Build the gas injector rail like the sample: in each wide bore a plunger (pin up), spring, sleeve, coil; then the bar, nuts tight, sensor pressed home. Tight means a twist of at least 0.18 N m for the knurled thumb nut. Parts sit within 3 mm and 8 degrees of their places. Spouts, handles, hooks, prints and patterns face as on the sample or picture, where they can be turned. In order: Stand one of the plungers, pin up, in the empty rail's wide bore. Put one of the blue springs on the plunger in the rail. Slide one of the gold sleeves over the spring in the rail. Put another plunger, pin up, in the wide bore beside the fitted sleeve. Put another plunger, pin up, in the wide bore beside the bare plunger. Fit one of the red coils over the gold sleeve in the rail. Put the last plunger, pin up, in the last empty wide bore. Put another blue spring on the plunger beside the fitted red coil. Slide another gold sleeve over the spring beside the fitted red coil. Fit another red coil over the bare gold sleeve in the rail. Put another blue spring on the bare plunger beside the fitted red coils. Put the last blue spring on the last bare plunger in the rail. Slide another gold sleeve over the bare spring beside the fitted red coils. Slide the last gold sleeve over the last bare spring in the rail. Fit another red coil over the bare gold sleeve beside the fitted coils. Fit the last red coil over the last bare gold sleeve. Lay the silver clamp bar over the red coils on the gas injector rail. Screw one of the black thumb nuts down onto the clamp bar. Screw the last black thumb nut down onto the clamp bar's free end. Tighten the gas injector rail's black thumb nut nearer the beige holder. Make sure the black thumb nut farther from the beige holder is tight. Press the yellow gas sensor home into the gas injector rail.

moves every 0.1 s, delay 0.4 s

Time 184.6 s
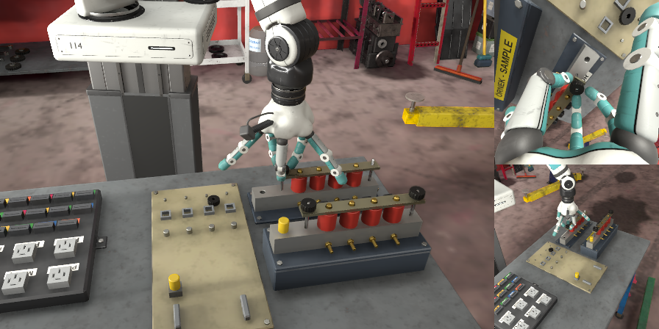C536 R519630431499600500510500600029t500478647i611464631m513518647r487518647l387464629e470486470

Rt500510494i497501503m495490494r506493495l504501504
Rt500508495i494502505m496492495r505494496l506502505
R499498500t500508496i494502505l506502505
Ri494502505l506502505
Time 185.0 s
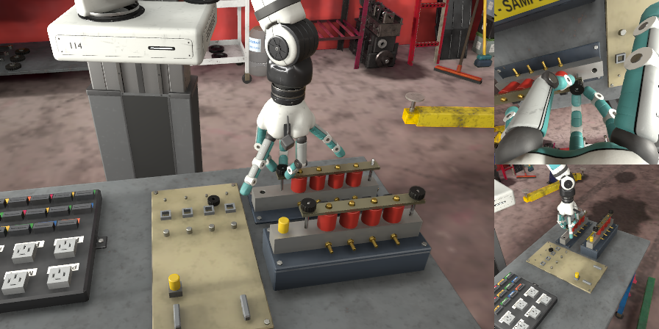C536 R519630431500600500446500584022t500481647i611464631m511516648r489515647l387464629e470486470

Ri494502504l506502505
Ri496501503m497492496l506502504
R499498499i498501501r505495497l506502504
Rt500509495r505494496l506502504
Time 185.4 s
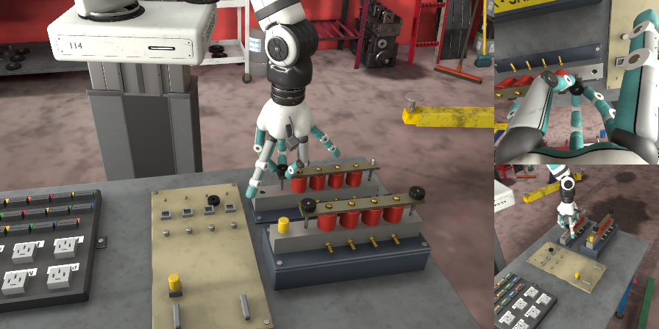C536 R519630431500600500439500579021t500482646i605465636m510515647r489514647l393465634e470486470

R499498500t500510495m496490495r506493495l507502504
Ri503499498r507492495
R499498500500505500500l504502502
R499498500500524500500l504502502
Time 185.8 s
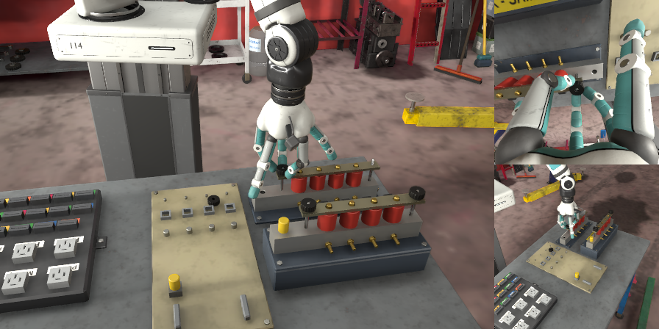C536 R519630431500600500439500580021t500482647i598468641m510516647r489515647l400467639e470486470

R499498500500543500500l504501502
R499498500500552500500
R498498500499554500500
R498498500499554500500
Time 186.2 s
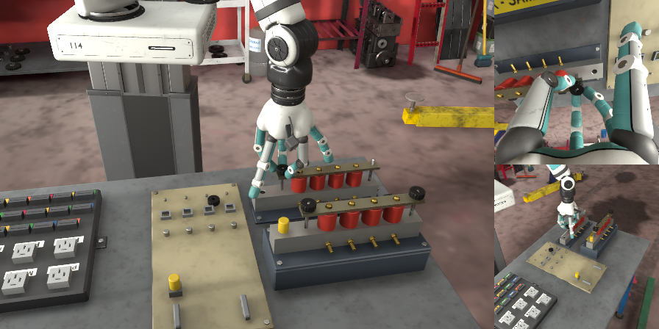C536 R519630431500600500440500580021t500482646i596469642m510516647r489515647l406469643e470486470

R499498500500554500500m494490495r505491495
R499498500500554500500
R498498500500555500500
R498498501500554500500
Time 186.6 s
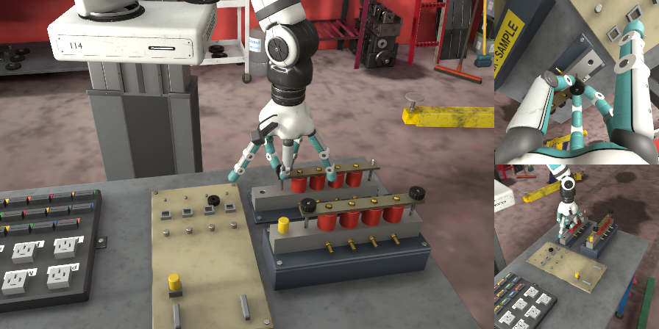C536 R519630431500600500507500600021t500482646i598468641m511515647r490515647l410471645e470486470

R499498501500554500500m493490493
R499498501500554500500
R499498501500554500500
R499498501499554500500
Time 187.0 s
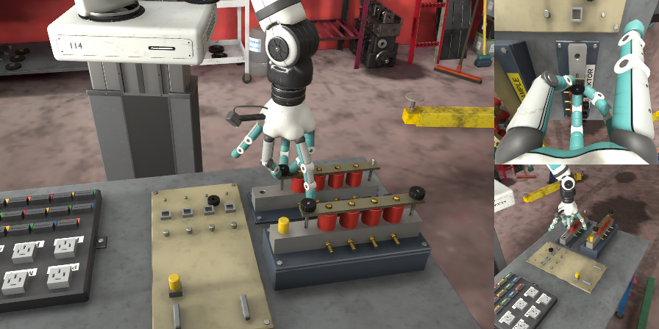C536 R519630430500600500576500565021t500482647i598468641m512515647r490515647l410471645e470486470

R499498501499553500500
R499498501500553499500
R499498500500554499500t500511494m493491495r504492496
R499498500500554500500
